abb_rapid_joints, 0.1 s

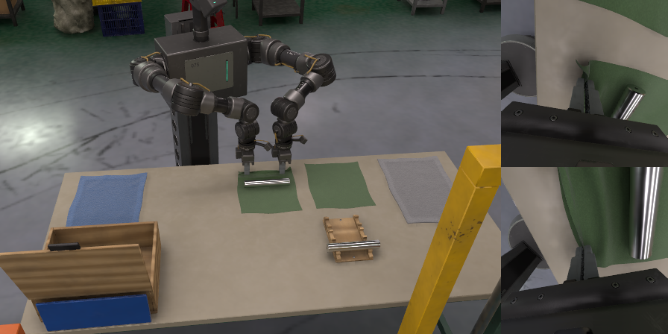R joints 101 -4 -113 94 -65 10 118, 471 13 13, 0 0 -100, 94 -34 0, 2. L joints 100 18 -114 98 -69 7 60, 525 147 13, 0 0 -100, 94 -33 0, 4. Torso joints 641. Base. Camera 1833 -647 1259, -70 35 -63, 43 90 1
T_ROB_R: MoveAbsJ [101.4,-4.1,-113.3,93.8,-65.1,9.6,117.6], vmax, fine, tool0;
T_ROB_R: g_MoveTo 2.1;
T_ROB_L: MoveAbsJ [100.1,17.8,-113.6,97.5,-68.7,6.9,59.5], vmax, fine, tool0;
T_ROB_L: g_MoveTo 4.5;
Set_torso [640.6];
Set_base [0.0,0.0,0.0];

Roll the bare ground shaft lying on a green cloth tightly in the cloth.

T_ROB_R: MoveAbsJ [101.4,-4.0,-113.4,93.4,-65.2,9.8,117.2], vmax, fine, tool0;
T_ROB_R: g_MoveTo 5.1;
T_ROB_L: MoveAbsJ [100.2,17.7,-113.6,97.2,-68.7,7.0,59.3], vmax, fine, tool0;
T_ROB_L: g_MoveTo 3.7;
Set_base [0.2,0.0,0.0];
